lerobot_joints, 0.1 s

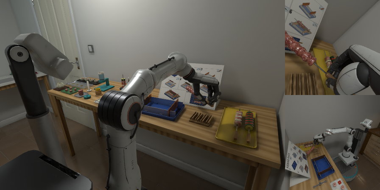R joints 2 -4 93 -60 71 31, 612 -148 138, 6 -21 -97, 71 -68 19, 8, tips 24 57 173, 32 87 180, 6 87 181, -16 66 164, -29 59 138. Torso joints 228. Base. Camera -237 -270 529, 79 49 -38, 50 -86 -7
{"j1.pos": 2.4, "j2.pos": -3.7, "j3.pos": 92.8, "j4.pos": -59.6, "j5.pos": 71.4, "j6.pos": 30.6, "grip.pos": 6, "thumb_x.pos": 23.9, "thumb_y.pos": 57.2, "thumb_z.pos": 173.3, "index_x.pos": 32.0, "index_y.pos": 87.3, "index_z.pos": 179.8, "middle_x.pos": 5.8, "middle_y.pos": 86.6, "middle_z.pos": 180.6, "ring_x.pos": -15.8, "ring_y.pos": 65.8, "ring_z.pos": 163.6, "little_x.pos": -29.1, "little_y.pos": 59.0, "little_z.pos": 138.3, "t1.pos": 228.2, "forward.pos": 0.0, "left.pos": 0.0, "turn_left.pos": 0.0}

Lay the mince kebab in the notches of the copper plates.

{"j1.pos": 2.4, "j2.pos": -6.1, "j3.pos": 96.6, "j4.pos": -49.7, "j5.pos": 57.8, "j6.pos": 25.5, "grip.pos": 0, "thumb_x.pos": 28.7, "thumb_y.pos": 89.6, "thumb_z.pos": 157.4, "index_x.pos": 29.7, "index_y.pos": 66.0, "index_z.pos": 172.3, "middle_x.pos": 5.6, "middle_y.pos": 71.3, "middle_z.pos": 173.4, "ring_x.pos": -15.6, "ring_y.pos": 70.7, "ring_z.pos": 167.3, "little_x.pos": -29.7, "little_y.pos": 58.5, "little_z.pos": 138.0, "t1.pos": 228.2, "forward.pos": -0.1, "left.pos": 0.2, "turn_left.pos": 0.0}
